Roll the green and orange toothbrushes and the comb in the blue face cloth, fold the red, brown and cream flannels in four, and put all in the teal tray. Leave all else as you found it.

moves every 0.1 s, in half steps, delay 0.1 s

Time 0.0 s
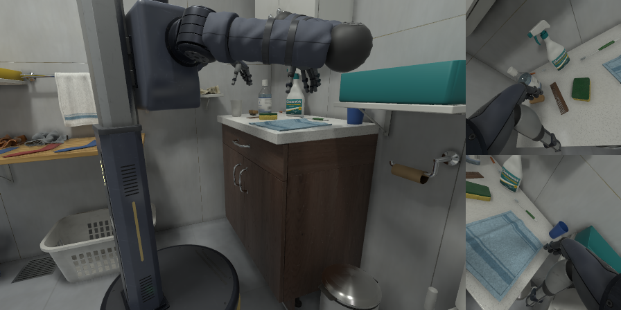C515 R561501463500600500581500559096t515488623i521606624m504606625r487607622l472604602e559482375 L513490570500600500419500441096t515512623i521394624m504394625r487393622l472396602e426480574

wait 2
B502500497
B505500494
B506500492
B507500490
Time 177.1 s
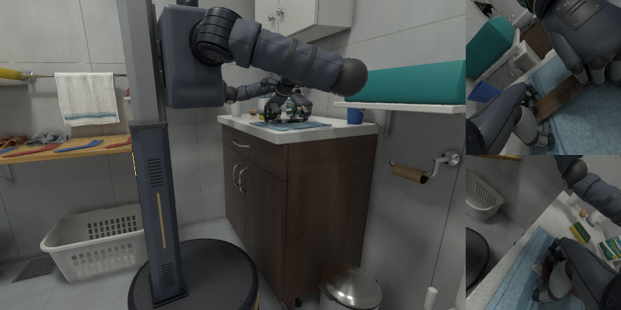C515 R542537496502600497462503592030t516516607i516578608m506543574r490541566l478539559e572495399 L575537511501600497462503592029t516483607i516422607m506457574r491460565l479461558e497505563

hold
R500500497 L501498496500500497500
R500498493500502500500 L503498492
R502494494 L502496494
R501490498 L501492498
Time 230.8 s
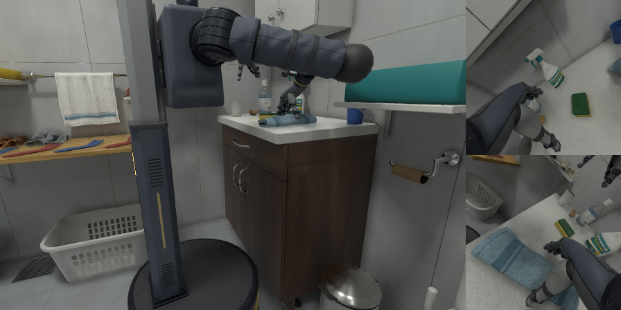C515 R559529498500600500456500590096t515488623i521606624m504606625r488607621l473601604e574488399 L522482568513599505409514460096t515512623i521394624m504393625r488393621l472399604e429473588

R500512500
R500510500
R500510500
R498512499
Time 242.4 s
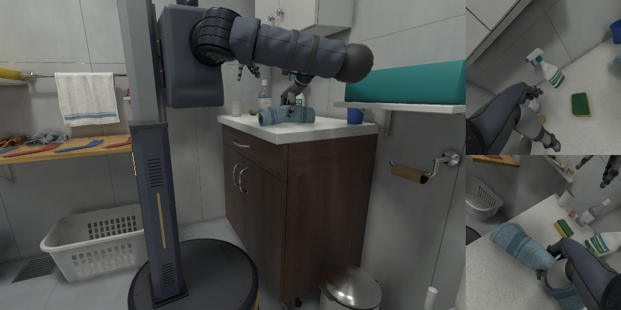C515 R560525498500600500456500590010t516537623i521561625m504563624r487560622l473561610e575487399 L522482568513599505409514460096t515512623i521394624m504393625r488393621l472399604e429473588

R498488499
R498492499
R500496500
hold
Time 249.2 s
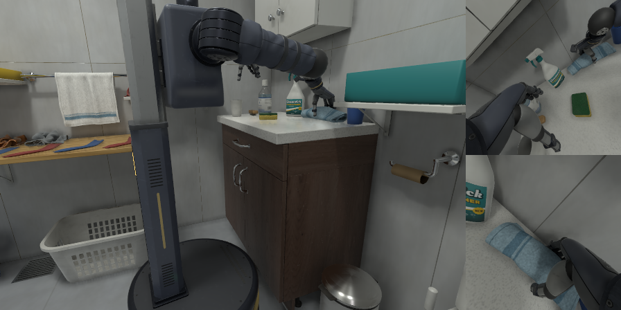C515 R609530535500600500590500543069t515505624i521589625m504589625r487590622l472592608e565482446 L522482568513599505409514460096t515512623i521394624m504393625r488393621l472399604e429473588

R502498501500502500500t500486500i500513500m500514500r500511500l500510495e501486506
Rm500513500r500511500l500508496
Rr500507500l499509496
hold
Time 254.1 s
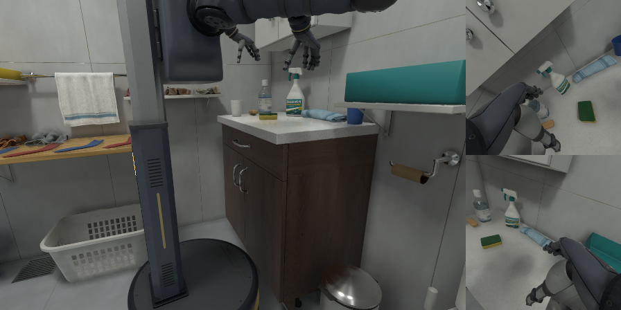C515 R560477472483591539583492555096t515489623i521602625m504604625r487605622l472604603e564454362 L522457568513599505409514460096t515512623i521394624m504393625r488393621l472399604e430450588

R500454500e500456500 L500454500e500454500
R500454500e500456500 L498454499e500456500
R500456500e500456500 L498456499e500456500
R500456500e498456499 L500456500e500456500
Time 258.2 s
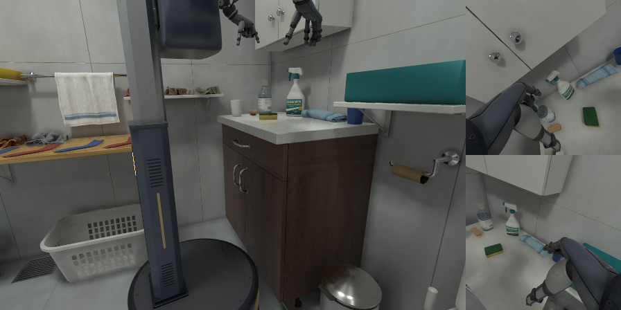C515 R560460472483591539583492555096t515489623i521602625m504604625r487605622l472604603e564436362 L521440569513599506410514459069t515511623i515397624m506456574r490460566l479461560e426429588

L455502532500480503500t500487499i500514493
L444504541500476503500t500488494i501513483
L436504548500474503500t500488487i501511486
L434502551499472504500t501489484i501510491
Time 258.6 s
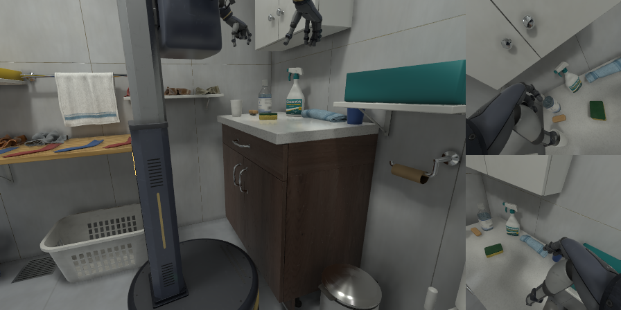C515 R560460472483591539583492555096t515489623i521602625m504604625r487605622l472604603e564436362 L511441577510599508417513445040t515494621i516421613m506456574r490460566l479461560e408415580

L435502549501472506500t501489488i501508498
L437504550502472504500t502488494i501505500
L437504550502472504500t500499500i500501500
L434504546501472506500t500498499i501504499m501500498r500499498l500500498
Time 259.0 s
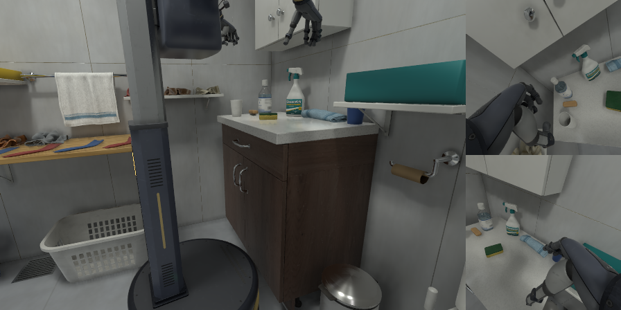C515 R560460472483591539583492555096t515489623i521602625m504604625r487605622l472604603e564436362 L494442589504599510433510427021t517479607i517429608m506456574r490460566l479461560e395405568

L431504541501474506500t500498499i500501500m501500500r499500500l500501500
L427504533502476504500r500500501l500501500
L424504527502476504500m500500501l500500501e460486446
L422504523502476504500i500502499m500500499r500500499l500499499e463490446
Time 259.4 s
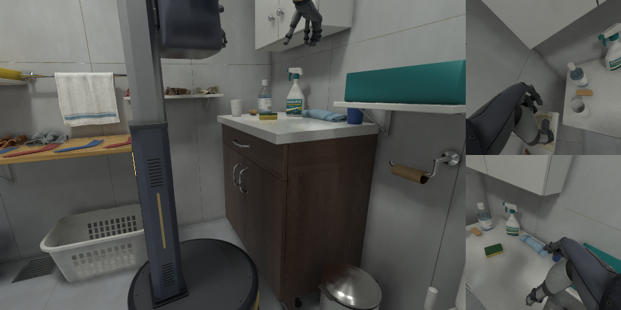C515 R560460472483591539583492555096t515489623i521602625m504604625r487605622l472604603e564436362 L480442596500599511446509417019t517477606i517431608m507456574r490460566l479462559e386400556

L420504522502476504500t500498500i499500500m499500500r499500500l500499500
L422504520502478504500i500499500r499500500
L422504520501478506500r500500501
L420504519501478506500e475502452
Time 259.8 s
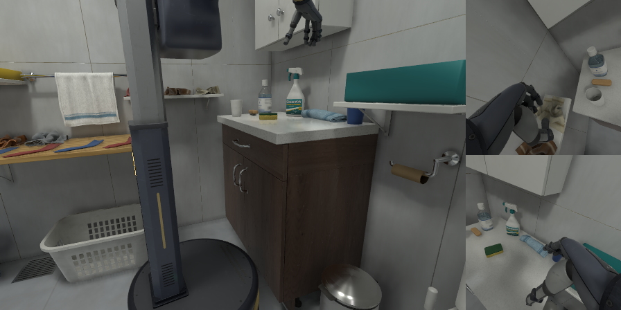C515 R560460472483591539583492555096t515489623i521602625m504604625r487605622l472604603e564436362 L460444602494599512463509408017t517475606i517430608m506456574r489460566l478461559e378398544

L422504520504478505500e471530465
L428502517502480504500e475548477
L439502516501482506500i500501500e480554490
L457502511502488504500e489540495
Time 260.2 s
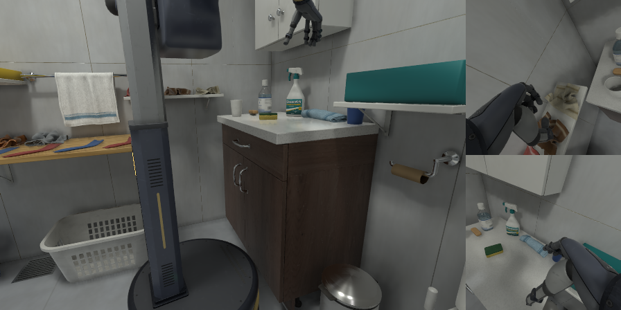C515 R560460472483591539583492555096t515489623i521602625m504604625r487605622l472604603e564436362 L444444605490599512477509403017t517475606i517430608m506456574r490460566l478461560e373407538

L475502507500492503500e492524497
hold
hold
hold
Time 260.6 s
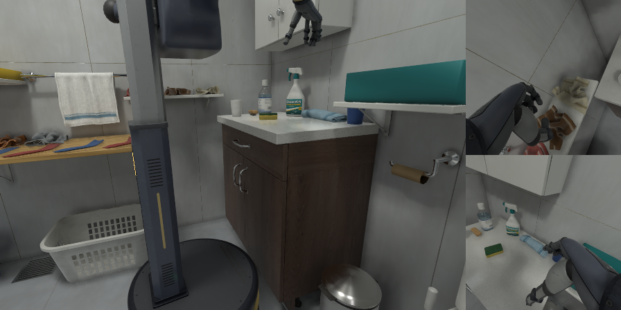C515 R560460472483591539583492555096t515489623i521602625m504604625r487605622l472604603e564436362 L441445606488599512481509402017t517475606i517431608m506456574r490460566l478461560e372410537

L500500500
L497500500
L491504499501498498500e496514495
L484508496501496498500e491526489
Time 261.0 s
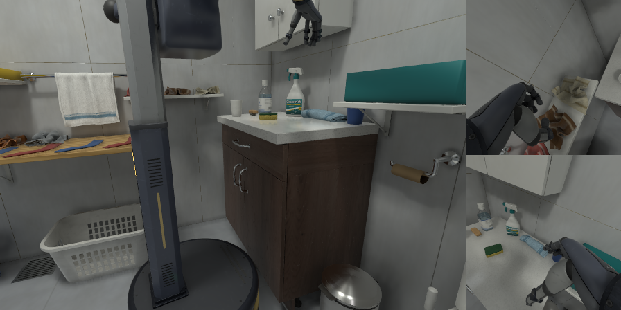C515 R560460472483591539583492555096t515489623i521602625m504604625r487605622l472604603e564436362 L440445606488599512481509402017t517475606i517431608m506456574r490460566l478461560e371411537

L466514493501494498500e486544478
L450520491502490497500e482570467
L435526488502486497500e480582456
L431528487502486497500e488592452
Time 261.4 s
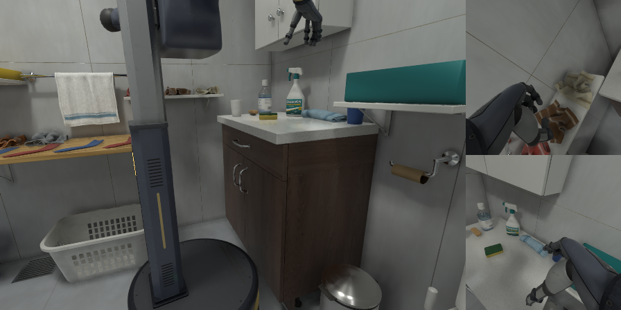C515 R560460472483591539583492555096t515489623i521602625m504604625r487605622l472604603e564436362 L428450604490599513490512401017t517475606i517431608m506456574r490460566l478461560e368425529

L441524490502488497500e504618474
L456518493501490498500e526642504
L465516494501492498500e551654525
L466516495500492500500e575654537
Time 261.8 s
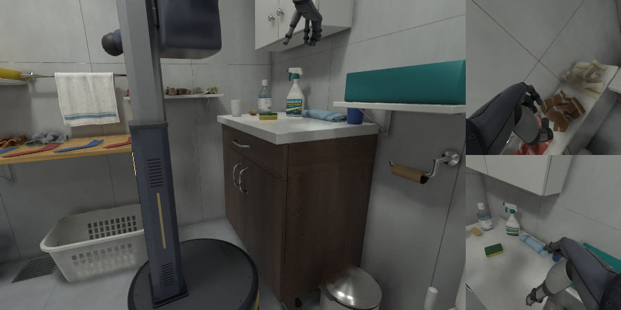C515 R560460472483591539583492555096t515489623i521602625m504604625r487605622l472604603e564436362 L419454602491599514497513401017t517475606i517431608m506456574r490460566l478461560e373455528

L465516494500492500500e598644548
L466512493500492500500e604616550
L471510492498494499500e584576541
L484504496e542532523
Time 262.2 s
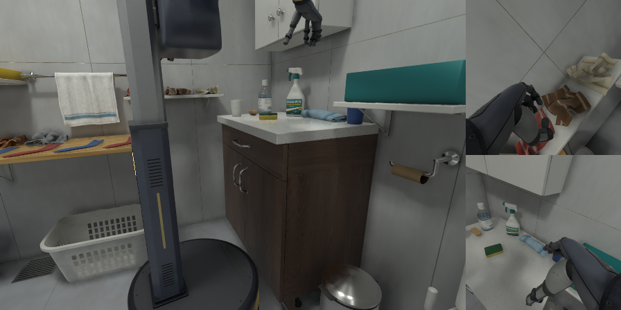C515 R560460472483591539583492555096t515489623i521602625m504604625r487605622l472604603e564436362 L412457601492599513502513401017t517475606i517431608m506456574r490460566l478461560e393481537

Le510506510
hold
hold
hold
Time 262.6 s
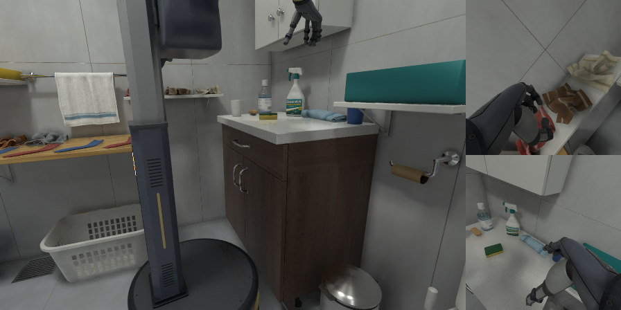C515 R560460472483591539583492555096t515489623i521602625m504604625r487605622l472604603e564436362 L411457600492599513502513401017t517475606i517431608m506456574r490460566l478461560e395481538

L502500501
L502500501
L502500501 B500500502
R499500502500498500500 L503500500 B500500503
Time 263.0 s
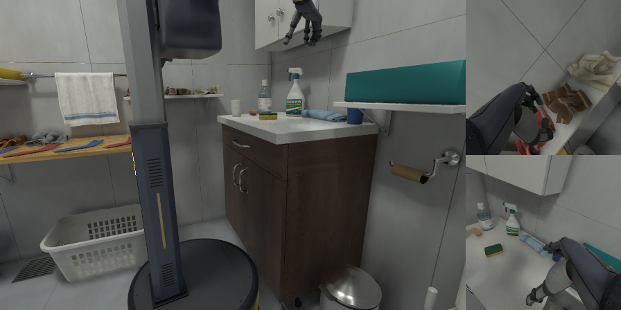C515 R560460472483591539583492555096t515489623i521602625m504604625r487605622l472604603e564436362 L412457601492599513502513401017t517475606i517431608m506456574r490460566l478461560e395481538

R499500504 L504500501 B500500504
R499500504 L506500502 B500500505
R499500504 L508500503500502500500 B500500507
R499500504500498500500 L510500503 B500500508
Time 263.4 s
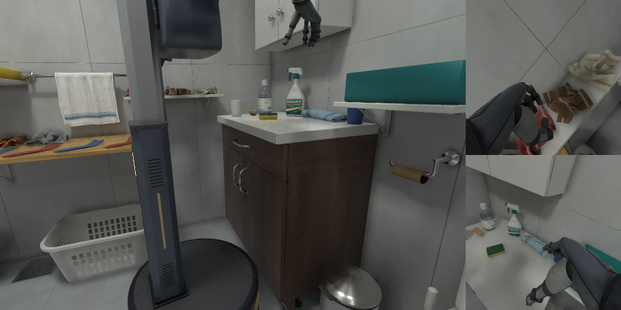C515 R560460475482591539582492557096t515489623i521602625m504604625r487605622l472604603e566436365 L411457600492599513503513401017t517475606i517431608m506456574r490460566l478461560e393481538

L512500504500502500500 B500500509
R499500502 L516498504500504500500 B500500509
R498500503 L519498504 B500500510
L521500505500504500500 B500500511
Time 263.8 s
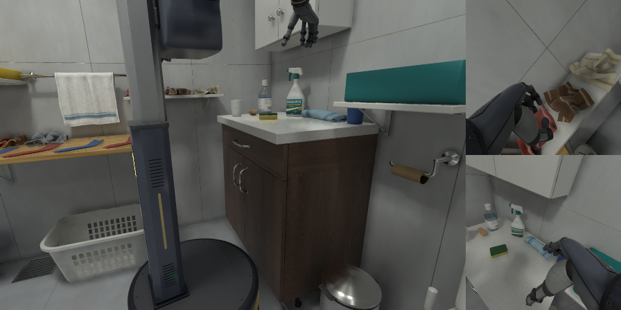C515 R559460478481591538580492560096t515489623i521602625m504604625r487605622l472604603e568436368 L410457600491599512504513401017t517475606i517431608m506456574r490460566l478461560e391480538

R499500504500498500500 L521500508500504500500 B500500513
L523500506500504500500 B500500514
R499500504 L525500506500506500500e508500513 B500500515
L529500508501506498500e509500514 B500500515
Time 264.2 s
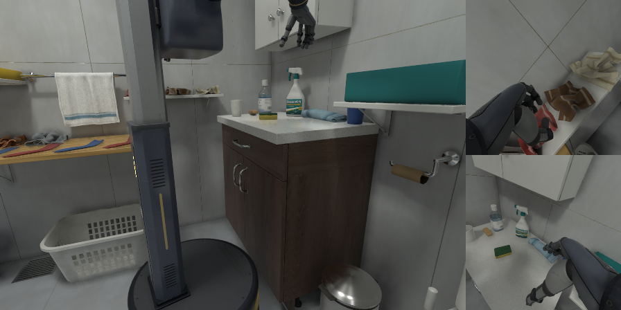C515 R557460484479591537576492565096t515489623i521602625m504604625r487605622l472604603e572437374 L408457600491599512504513401017t517475606i517431608m506456574r490460566l478461560e388480537

R499500502 L532500511501506498500e507498515 B500500516
R499500502 L533500509500506500500e504496515 B500500517
R498498503500498500500 L533500509500506500500e503494517 B500500518
R499500504 L535500510500508500500e504494518 B500500519
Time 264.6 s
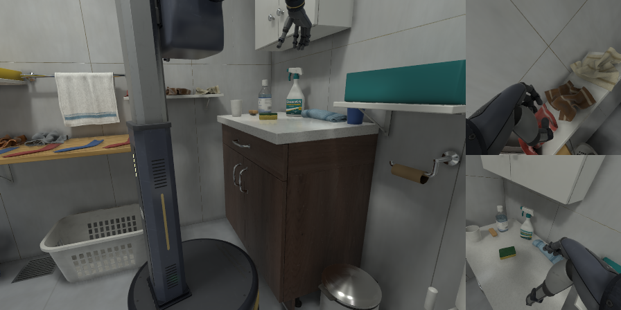C515 R555460489477591536573492568096t515489623i521602625m504604625r487605622l472604603e576437381 L408457600491599513505513401017t517475606i517431608m506456574r490460566l478461560e384479537

L539500511500508500500e504494518 B500500519
R499500502 L541500512500508500500e504492518 B500500520
R499500502 L541500512500508500500e505492521 B500500521
R499500502500498500500 L541498512500508500500 B500500522
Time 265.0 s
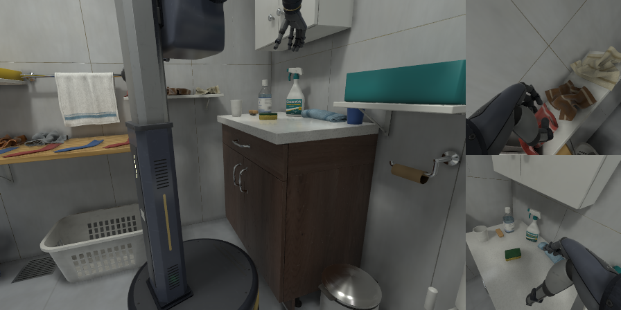C515 R552460497474591534567492574096t515489623i521602625m504604625r487605622l472604603e580437389 L407457599491599513505513401017t517475606i517431608m506456574r490460566l478461560e380477537

L543498512501508498500 B500500522
R499498502 L547500514501508498500 B500500522
L547500514500510500500e507490525 B500500523
R499500502 L547500514500510500500 B500500523
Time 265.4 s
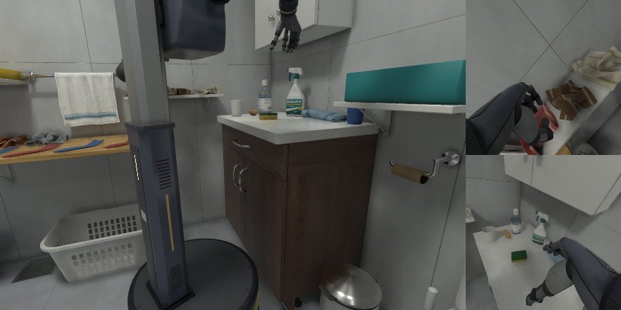C515 R548459503472591532562492578096t515489623i521602625m504604625r487605622l472604603e584437398 L407457599491599513505513401017t517475606i517431608m506456574r490460566l478461560e374474537

L549500513500510500500 B500500524
L549500513500510500500 B500500524
R499500502 L549500513500510497500e506486529 B500500524
L551500515500510497500e508486530 B500500524
